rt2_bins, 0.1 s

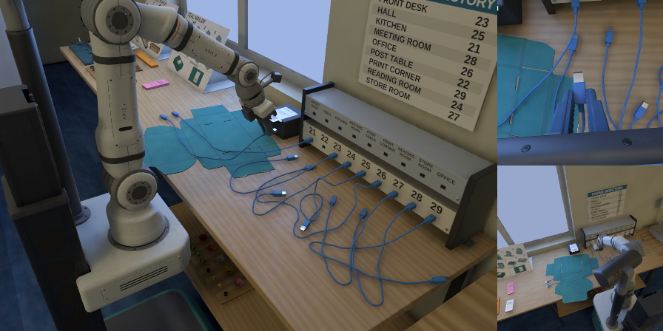R 498 25 154, 41 3 -91, 4 -100 -1, 14. Base. Camera -147 -878 745, 45 71 -55, 84 -54 0

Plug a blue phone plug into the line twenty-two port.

0 140 118 120 128 129 126 255 128 128 128
